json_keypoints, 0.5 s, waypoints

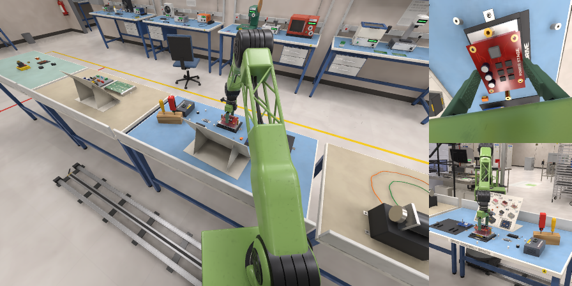R 984 -2 70, 0 0 -100, 85 -53 0, 87. Base. Camera 19 189 852, 67 -5 -74, -8 -100 0
{"arm": {"points": [984.0, -1.7, 189.8, 939.1, 26.5, 69.7, 1029.5, -30.6, 70.0]}, "base": [0.0, 0.0, 0.000]}

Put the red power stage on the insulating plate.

{"arm": {"points": [985.8, -1.9, 181.8, 943.7, 24.0, 62.0, 1026.3, -28.2, 61.6]}}
